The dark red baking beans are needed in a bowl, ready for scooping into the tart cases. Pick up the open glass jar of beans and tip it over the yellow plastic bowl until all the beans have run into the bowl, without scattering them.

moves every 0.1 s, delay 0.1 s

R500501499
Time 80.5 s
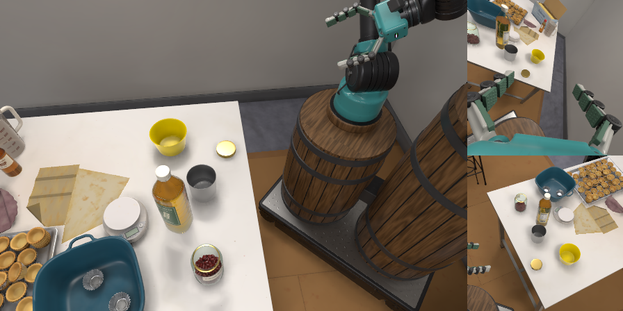C554 R562616420413549504487469594116

R499503496
R496506492
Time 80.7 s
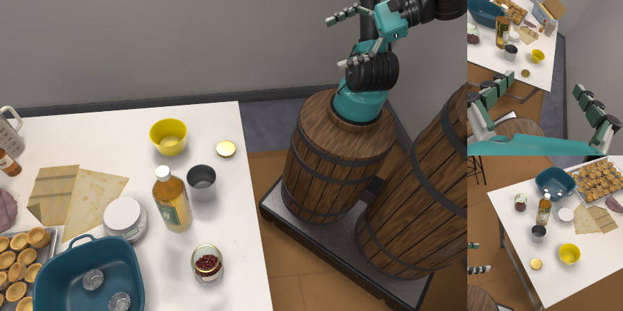C554 R562616420413549504487469594116

R492511486499499500500
R489515479498498499500
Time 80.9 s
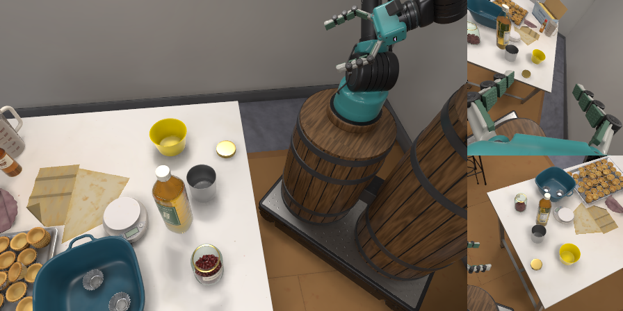C554 R560618418413549504487469594116

R486521471498498499500
R483525463497497499500
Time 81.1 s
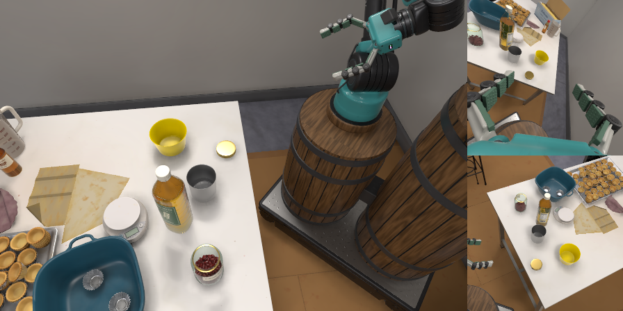C554 R557623411413550502485471594116

R481528459496496499500
R481529458496496499500
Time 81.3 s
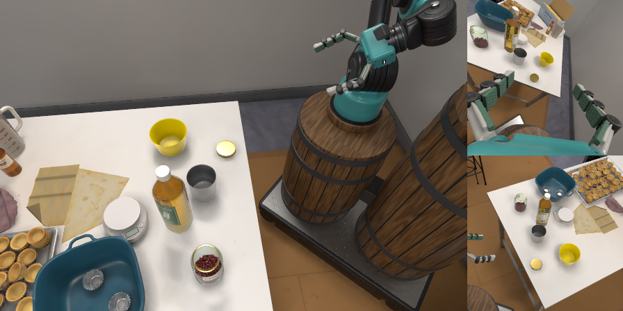C554 R554627405413550499484473595116

R481529457496496498500
R481529456496496498500
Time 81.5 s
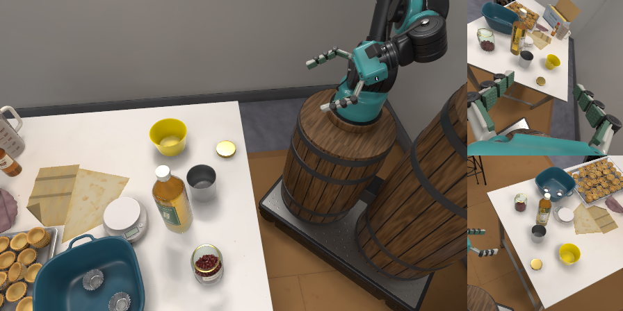C554 R549633396414550496481475595116

R481530456496495498500
R481530456495495498500
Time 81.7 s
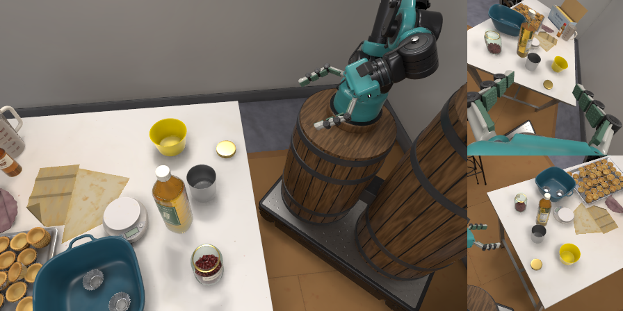C554 R545639387414551493479478595116

R480529456495495498500
R480529456496495498500
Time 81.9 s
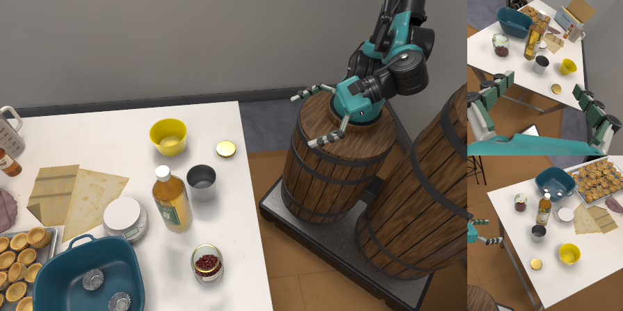C554 R540646378415551488476481595116

R481530457496496498500
R481530457495496498500
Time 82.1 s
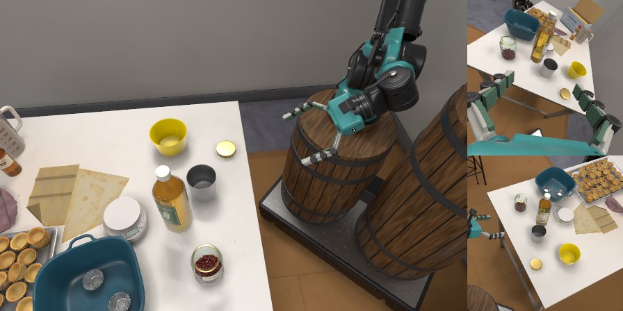C554 R535653366416552484472485595116

R480530457495495498500
R479529458496495497500
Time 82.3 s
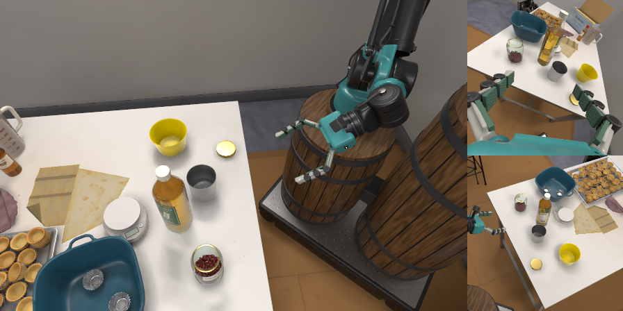C554 R531658359417552480470488595116

R480529458496496497500
R479530458496496498500
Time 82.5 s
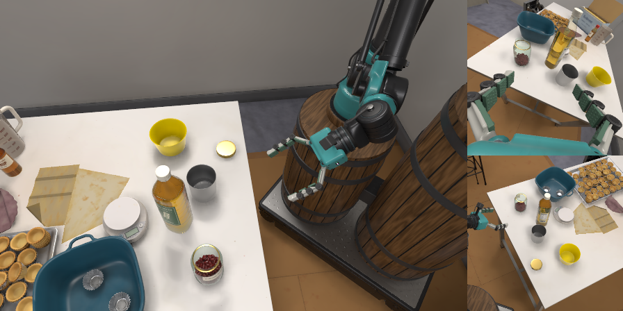C554 R526664350418553476467491594116

R478530459496496498500
R477530461497496498500
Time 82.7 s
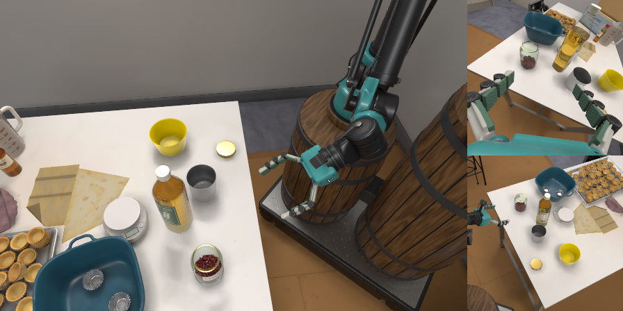C554 R522671341419552472464494593116

R476529462497497499500
R474529464497497499500
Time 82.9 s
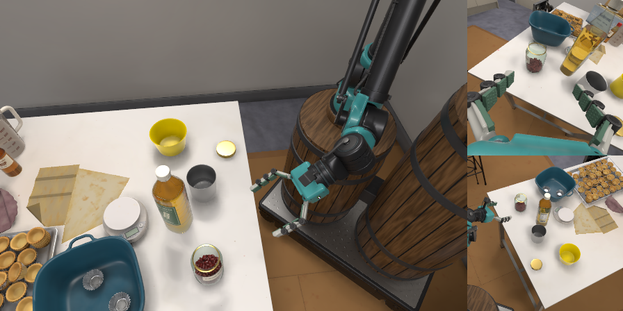C554 R516677333421553469462496592116

R475526470497497498500
R478522478
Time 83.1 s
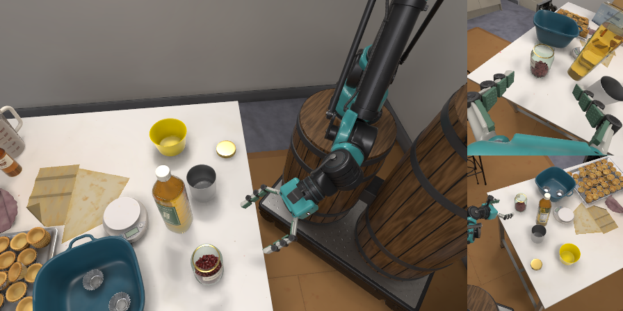C554 R510683325422552466460499592116

R482516485
R487511491
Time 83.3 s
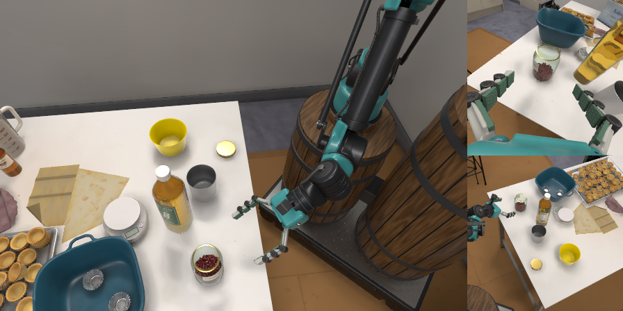C554 R506688320422553465459500591116

R492506496
hold
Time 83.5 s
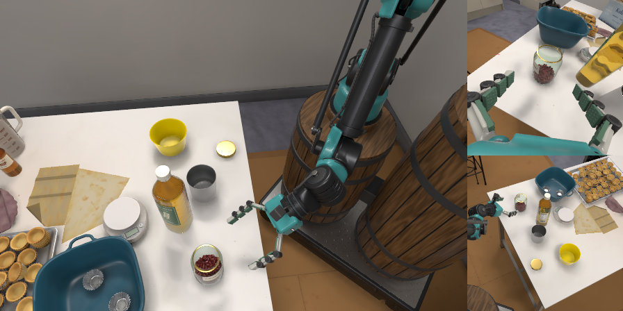C554 R503690319422553465459500591116

hold
hold
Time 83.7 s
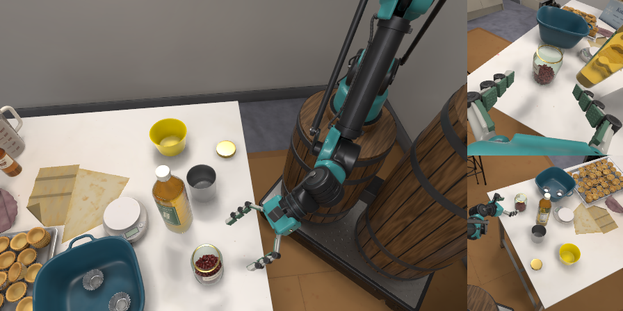C554 R502690319423553465459500591116

hold
hold
R502501501
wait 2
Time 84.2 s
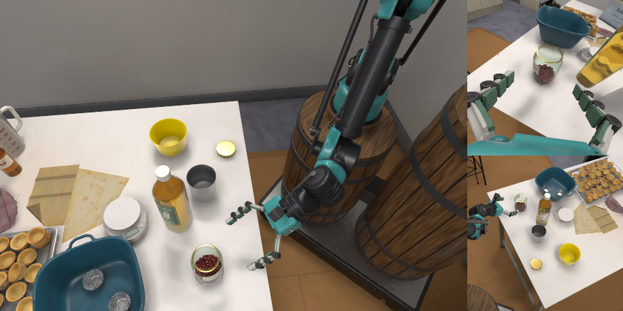C554 R503690319423553465459500591116

R500501500
R497503499
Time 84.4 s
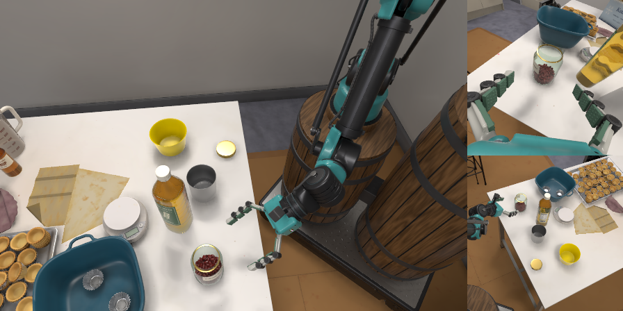C554 R503690319423553465459500591116

R492507497
R485513494
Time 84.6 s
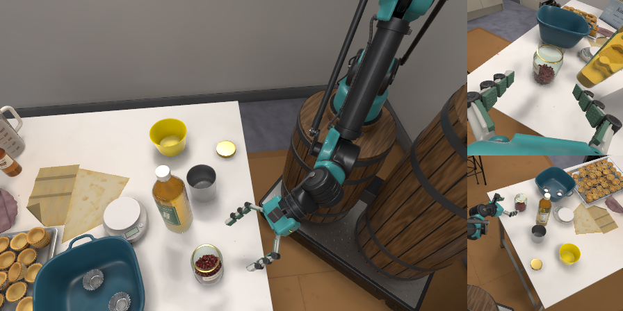C554 R502691318423553465459500591116

R479517491
R474520489
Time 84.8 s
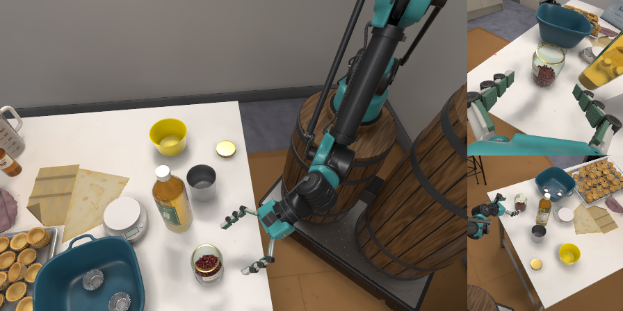C554 R498694316423553465459500591116

R472521488
R474518489
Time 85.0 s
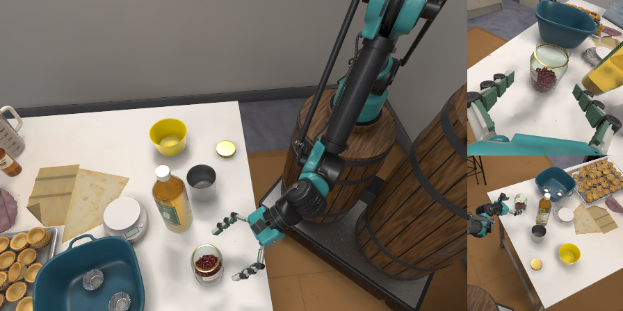C554 R492698314423553465459500591116

R479515491
R485511493
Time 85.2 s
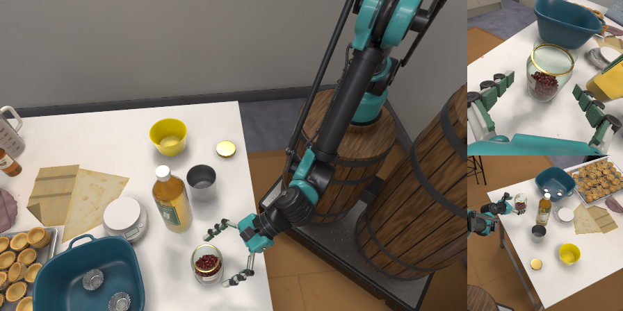C554 R486702311423553465459500591116

R489508495
R494504498
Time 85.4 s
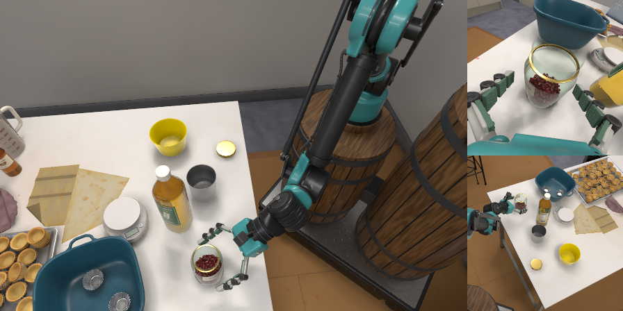C554 R482705310423553465459500591116

hold
hold
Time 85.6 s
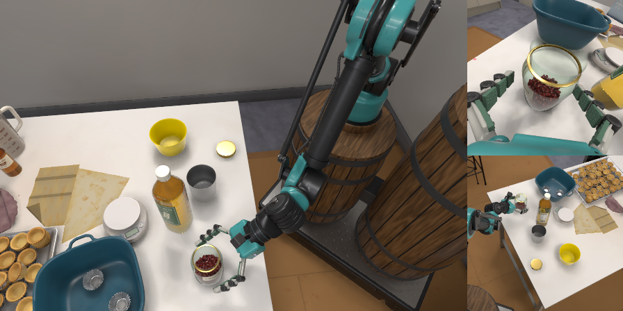C554 R482705310423553465459500591116

R501501500500500500460
R501501500500500500460
R501500500500500500460
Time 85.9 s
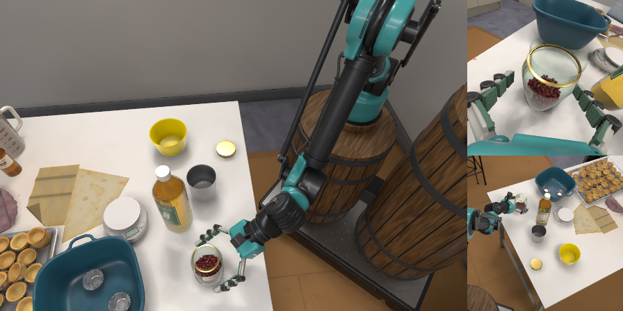C554 R482705310423553465459500591116

R501500501500500500460
R501500501500500500460
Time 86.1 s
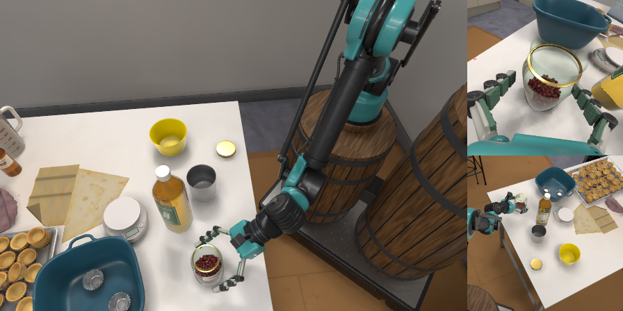C554 R482705309423553465459500591107

R500500501500500500460
R500500500500500500460
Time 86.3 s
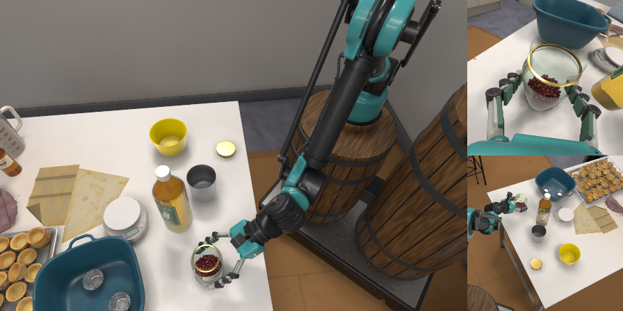C554 R482705310423553465459500591080

R500500500499500500490
R501500500499500501490
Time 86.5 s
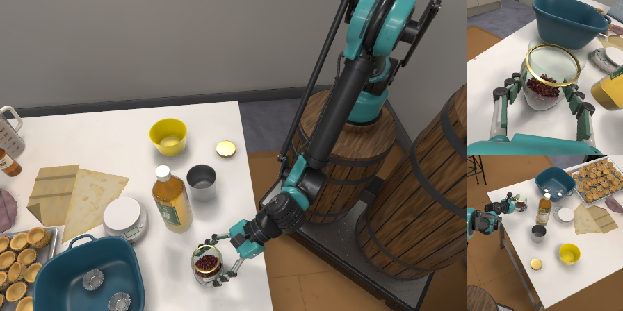C554 R482705310423553465459500591076

R501501501500500500490
R501499500
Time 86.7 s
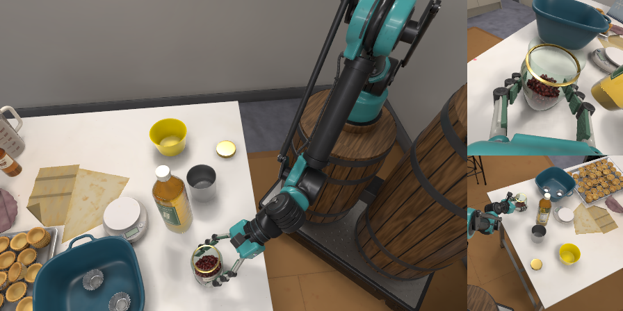C554 R482705310422553465459500591076

R501492501
R501483501
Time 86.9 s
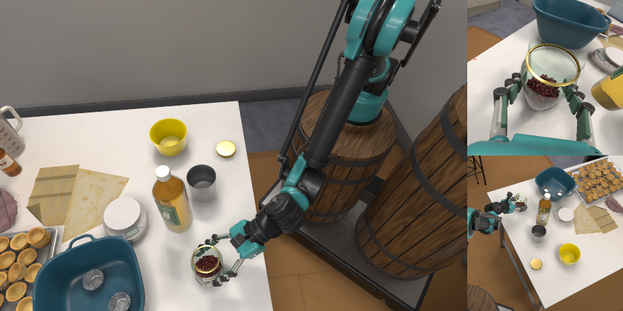C554 R482704309423553465459500591075

R501472501
R501466500
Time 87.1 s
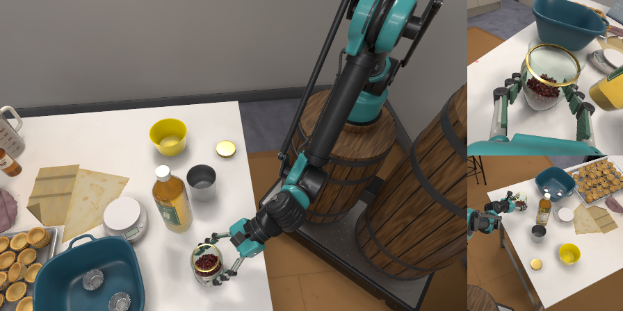C554 R482701310423553465459500591075

R501467500
R501473501
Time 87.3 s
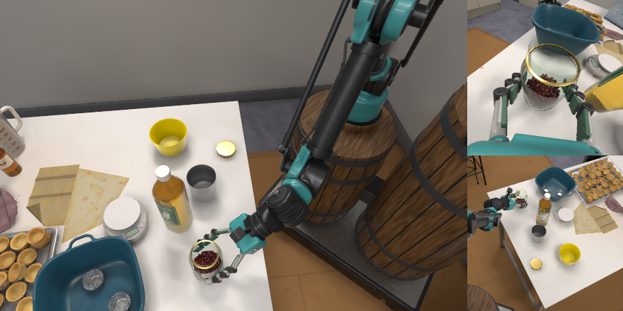C554 R482694310423554465459500591075

R501481501
R500488500
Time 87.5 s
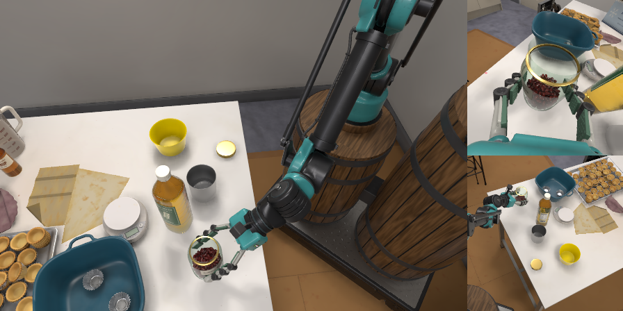C554 R482687310423554465459500591075

R500494500
hold
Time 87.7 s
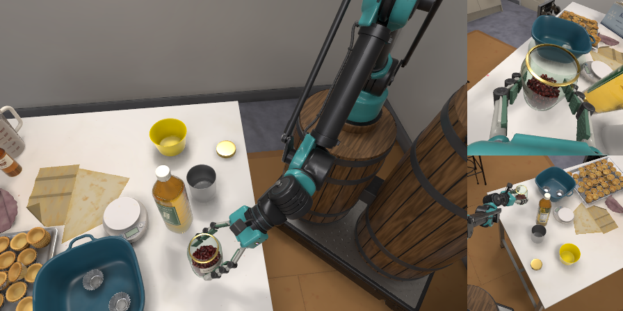C554 R482685309423553465459500591075

hold
hold
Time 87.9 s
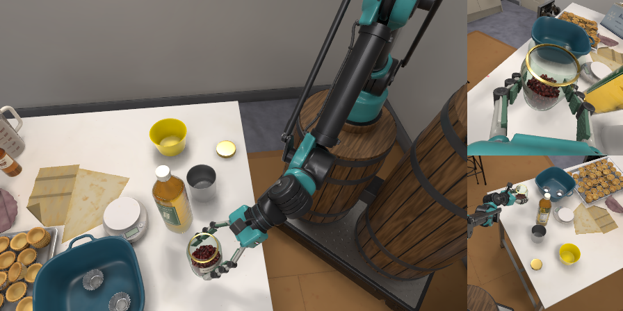C554 R482685309423553465459500591075

R502495501
R504491503500501501500
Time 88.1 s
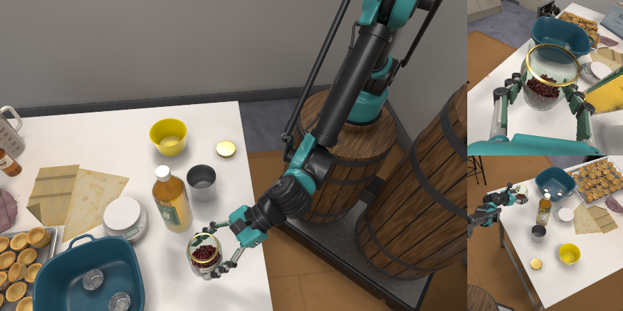C554 R482685309423553465459500591075

R507487508500503501500
R510484513500504500500
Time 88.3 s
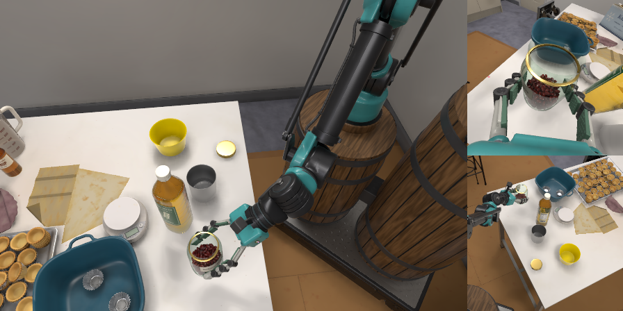C554 R482683310422553466459500591075

R513482522500505500500
R515481530500507500500
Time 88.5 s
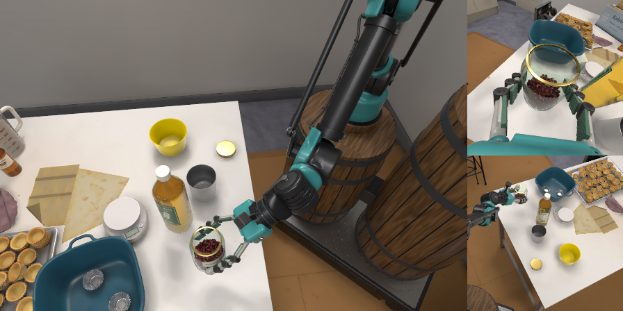C554 R484680312421553468462500593075

R514481539500509500500
R513482545500510501500
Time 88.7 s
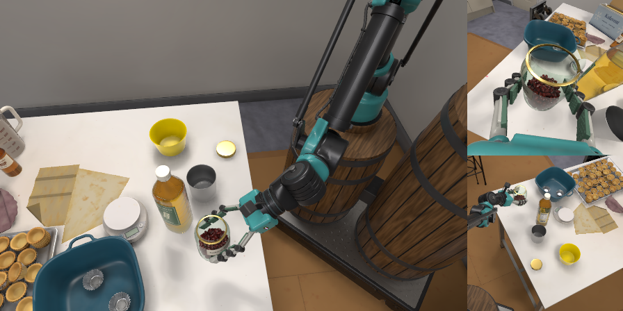C554 R487676319420553472467500594075

R510483549500511501500
R507484550499512500500
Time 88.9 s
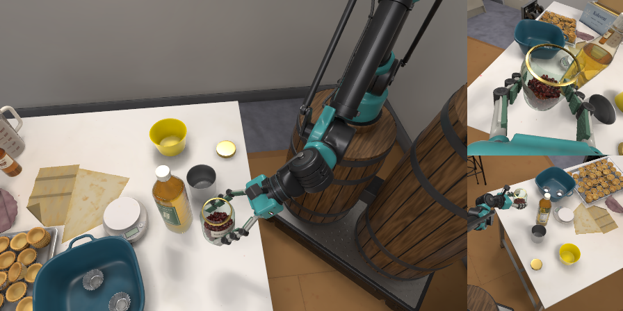C554 R490672328418553478474500596075

R503486550497512496500
R500489550494512493500
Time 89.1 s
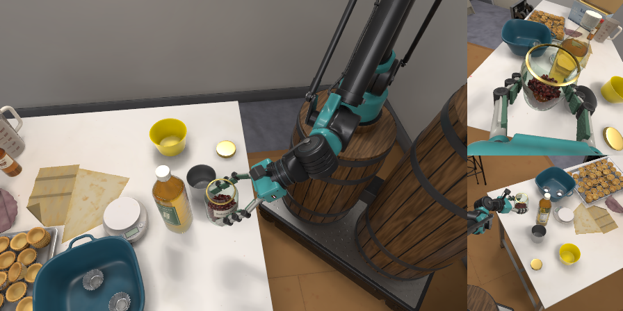C554 R492668339417553484482501598075

R496491547491512491500
R494493543489511490500
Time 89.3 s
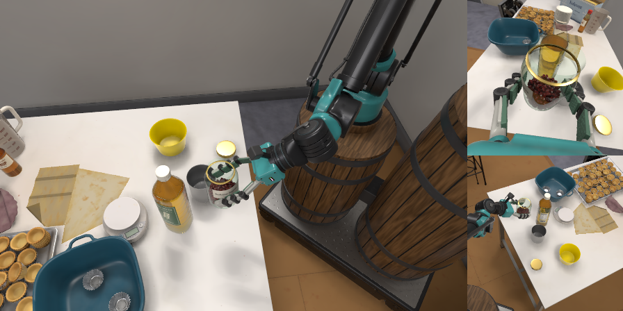C554 R492666350419557489491506599075

R492495539489510490500
R489496536488509491500
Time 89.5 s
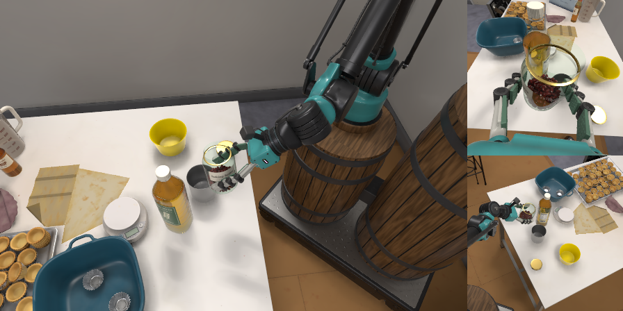C554 R490664359422562490500515599075

R486497533487509491500
R484499531487508491500
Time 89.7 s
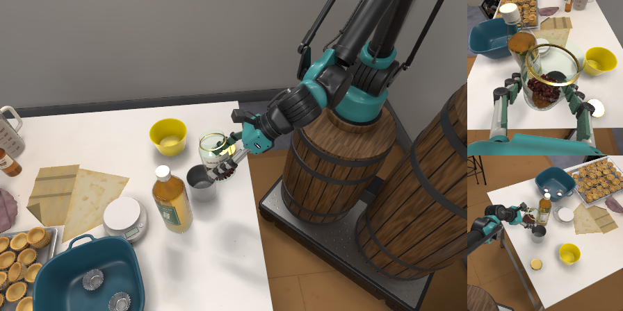C554 R488663367426567490508523597075

R481501528487508492500
R479503524486508492500
